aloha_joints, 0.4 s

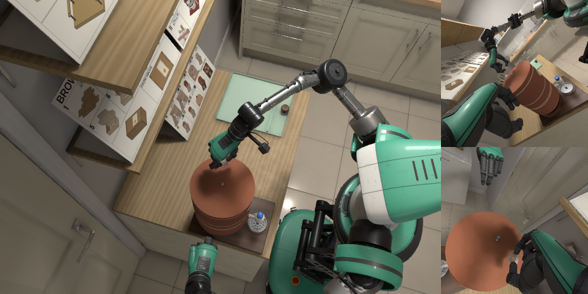R joints 122 30 -96 86 109 -64 9, 520 0 390, -1 0 -100, 66 75 -1, 9, tips 16 30 107, 18 62 109, 6 45 63, -10 43 56, -22 42 51. L joints 70 56 -26 81 114 -100 -60, 485 298 388, 19 -25 -95, -4 97 -26, 24, tips 15 -27 124, 23 -67 125, 6 -66 125, -10 -40 66, -22 -40 59. Torso joints 313. Base. Camera 382 484 1556, 13 -42 -90, -96 -29 0
[1.223, 0.982, -0.453, 1.407, 1.992, -1.743, -1.044, 0.25, 0.015, -0.027, 0.124, 0.023, -0.067, 0.125, 0.006, -0.066, 0.125, -0.010, -0.040, 0.066, -0.022, -0.040, 0.059, 2.125, 0.521, -1.677, 1.498, 1.896, -1.112, 0.162, 0.09, 0.016, 0.030, 0.107, 0.018, 0.062, 0.109, 0.006, 0.045, 0.063, -0.010, 0.043, 0.056, -0.022, 0.042, 0.051, 0.313, 0.000, 0.000, 0.000]

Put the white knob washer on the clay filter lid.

[1.225, 0.980, -0.453, 1.408, 1.991, -1.743, -1.041, 0.25, 0.015, -0.028, 0.124, 0.023, -0.067, 0.125, 0.006, -0.066, 0.125, -0.010, -0.040, 0.066, -0.021, -0.040, 0.059, 2.132, 0.334, -1.701, 1.380, 1.855, -1.083, 0.297, 0.00, 0.016, 0.034, 0.104, 0.019, 0.056, 0.106, 0.007, 0.045, 0.063, -0.010, 0.043, 0.055, -0.022, 0.042, 0.051, 0.312, 0.000, 0.000, 0.000]
